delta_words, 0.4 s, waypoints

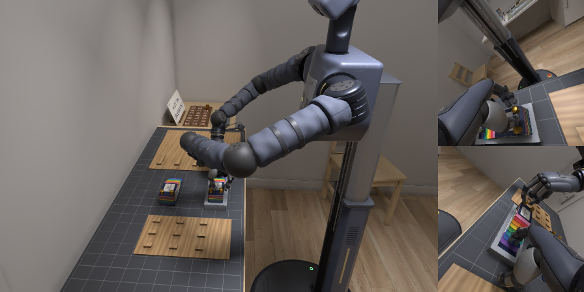R 5 748 1188, -1 100 -2, -8 -2 -100, 68, tips 15 5 124, 24 87 125, 6 88 125, -10 41 66, -22 39 59. L 8 701 994, 0 100 0, -97 0 -23, 21, tips 15 -29 124, 24 -65 125, 7 -65 125, -10 -40 66, -21 -39 59. Base. Camera 802, 0 47 88, 100 0 0

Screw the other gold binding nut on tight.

R right 1 down 6 away 2 tipaway 1 tipright 1 open 1t500500500i500501500m500501501r500500500l500501500 L right 1 down 7 near 1 ccw 45 open 1t500500500i500500500m500499500r500500500l500500500 B500500500
